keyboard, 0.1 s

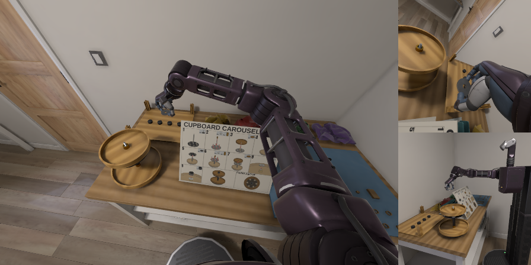R -135 336 433, 0 100 0, -80 0 60, 18, tips 14 18 91, 14 59 92, 5 37 55, -9 36 48, -18 34 44. Base. Head -16 46. Camera 633, 0 72 70, 100 0 0

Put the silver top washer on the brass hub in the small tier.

> a22 f5 s10 q1 x15
